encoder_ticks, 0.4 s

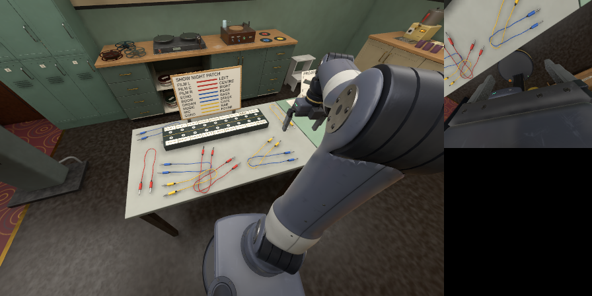R joints 24 17 81 0 82 -24, 430 -168 344, 0 0 -100, 0 -100 0, 110. Torso joints 584. Base. Head -2 52. Camera 16 151 753, 62 -2 -79, -3 -100 0
2326,2243,2972,2048,2978,1770,110,584,0,0,2048,2029,2638

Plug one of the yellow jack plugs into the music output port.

2325,2242,2971,2047,2979,1771,110,584,2,10,2056,2029,2638
